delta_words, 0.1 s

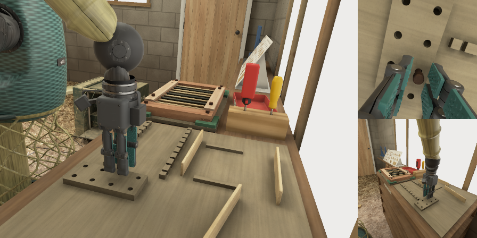R -102 288 473, 0 100 0, 27 0 96, 24. Base. Camera 344, 3 36 93, 100 -7 0

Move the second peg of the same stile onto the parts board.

R tipaway 0 B500500500
